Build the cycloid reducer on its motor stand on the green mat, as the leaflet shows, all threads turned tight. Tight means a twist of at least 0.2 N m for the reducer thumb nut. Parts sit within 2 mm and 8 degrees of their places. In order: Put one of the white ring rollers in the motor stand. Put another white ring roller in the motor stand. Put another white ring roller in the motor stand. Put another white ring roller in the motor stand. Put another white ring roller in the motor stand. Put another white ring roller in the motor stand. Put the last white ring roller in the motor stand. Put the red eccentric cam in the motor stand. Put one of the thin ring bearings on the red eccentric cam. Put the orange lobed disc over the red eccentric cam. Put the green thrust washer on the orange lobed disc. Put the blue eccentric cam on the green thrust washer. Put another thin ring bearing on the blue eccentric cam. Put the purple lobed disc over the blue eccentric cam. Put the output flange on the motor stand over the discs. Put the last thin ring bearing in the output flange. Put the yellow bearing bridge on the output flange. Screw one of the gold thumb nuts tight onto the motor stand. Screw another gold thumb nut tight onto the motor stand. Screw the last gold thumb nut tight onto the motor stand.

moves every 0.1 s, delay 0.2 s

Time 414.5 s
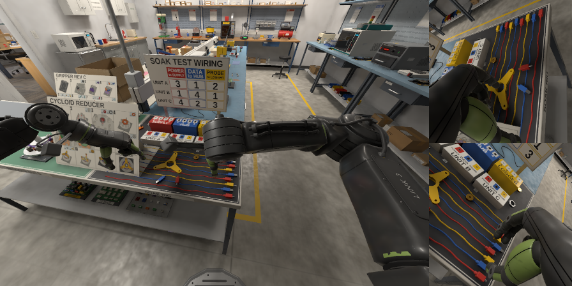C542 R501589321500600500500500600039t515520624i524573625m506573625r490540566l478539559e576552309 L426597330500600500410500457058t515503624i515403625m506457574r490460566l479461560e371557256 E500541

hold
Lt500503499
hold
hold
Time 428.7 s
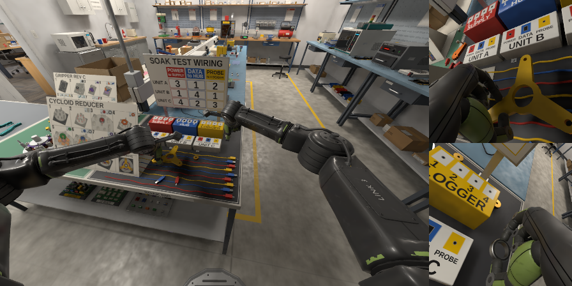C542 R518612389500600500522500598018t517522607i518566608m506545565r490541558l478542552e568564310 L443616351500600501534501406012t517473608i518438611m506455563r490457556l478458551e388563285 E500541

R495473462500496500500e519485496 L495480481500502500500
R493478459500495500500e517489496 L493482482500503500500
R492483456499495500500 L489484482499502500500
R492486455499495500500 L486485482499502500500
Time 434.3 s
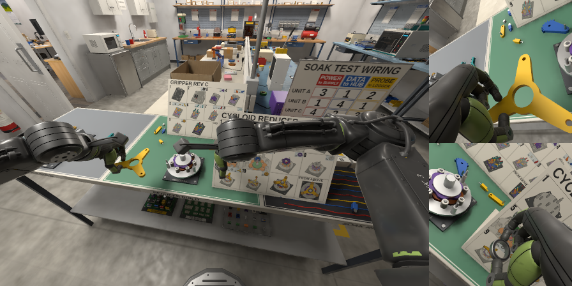C542 R506590322500600500496500600018t517522607i518566608m506545565r490542557l478542552e586549307 L423597327500600500521500402012t517474609i518439611m506455563r490457556l478458551e372556252 E500541

B504522499
B503518500
B502514500
B501509500
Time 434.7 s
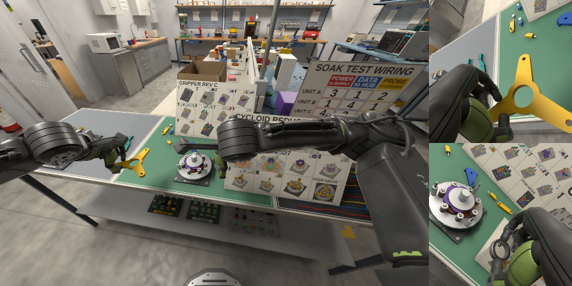C542 R506590322500600500496500600018t517522607i518566608m506545565r490542557l478542552e585549307 L423597327501600500521500402012t517474609i518439610m506455563r490457556l478458551e372556252 E500541

B501504500
hold
hold
R501499499
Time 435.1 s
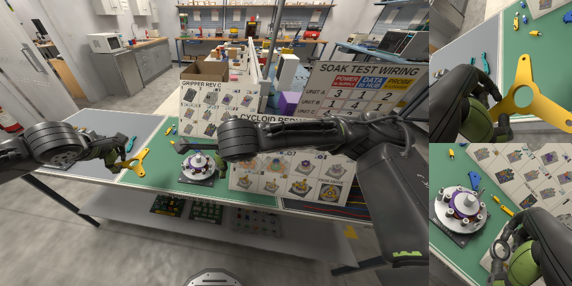C542 R506590322500600500496500600018t517522607i518566608m506545565r490542557l478542552e584549307 L423597327500600500521500402012t517474609i518439610m506455563r490457556l478458551e371556253 E500541

hold
hold
hold
hold
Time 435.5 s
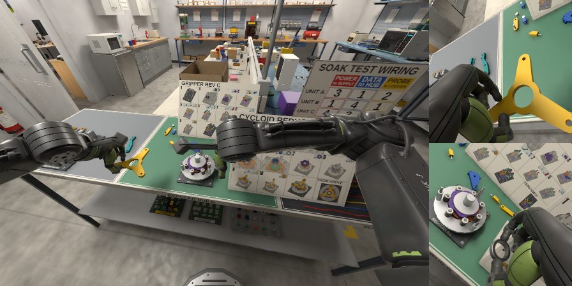C542 R505590322500600500496500600018t517522607i518566608m506545565r490542557l478542552e583549307 L422597327500600500521500402012t517474609i518439610m506455563r490457556l478458551e370556252 E500541

hold
R494502508
R485506518500499500500
R478509528500498500500 L500499499
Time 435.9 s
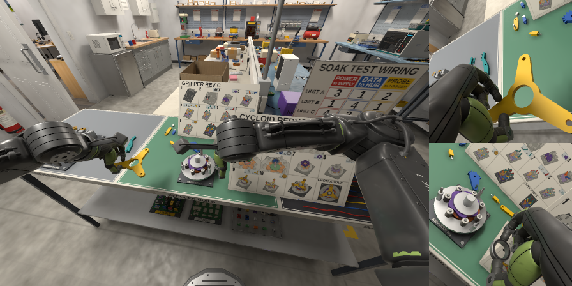C542 R505590322500600500496500600018t517522607i518566608m506545565r490542557l478542552e583549307 L422597327500600500521500402012t517474609i518439610m506455563r490457556l478458551e370556252 E500541

R473511534500497500500
R471512536501497501500 Lt500486492
R472513535501498501500
R476516530501498501500
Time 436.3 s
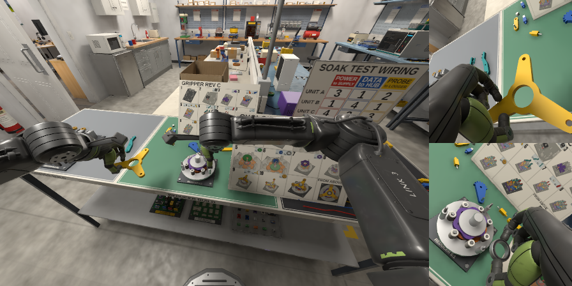C542 R494595336501600499493501600018t517522607i518566608m506545565r490542557l478542552e575552310 L422597327500600500521500402012t517474609i518439610m506455563r490457556l478458551e370556252 E500541

R482519524e480509503
R489520515e487507502
R495517507e493509501 Le499502500
R499509501
